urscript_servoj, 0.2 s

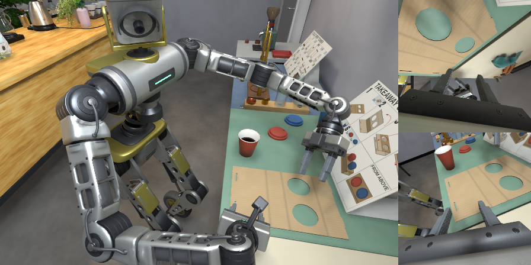R joints 33 28 -24 85 -89 91 -71, 451 -105 71, -14 81 -57, 99 17 -1, 62. L joints 74 27 -71 57 -66 73 70, 576 78 125, -2 -72 -70, 76 -46 45, 55. Torso joints 350. Base. Camera 504 -451 612, -40 67 -62, 86 51 0
servoj([0.5726, 0.4868, -0.4198, 1.4785, -1.5480, 1.5962, -1.2466]) # right
rq_move(111) # right
servoj([1.2831, 0.4735, -1.2441, 0.9905, -1.1461, 1.2674, 1.2232]) # left
rq_move(126) # left
set_torso([0.350])
set_base([0.000, 0.000, 0.0000])

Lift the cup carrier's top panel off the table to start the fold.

servoj([0.6742, 0.4061, -0.5021, 1.3033, -1.5762, 1.6423, -1.3795]) # right
servoj([1.3870, 0.2908, -1.4291, 0.8251, -1.3623, 1.3615, 1.1257]) # left
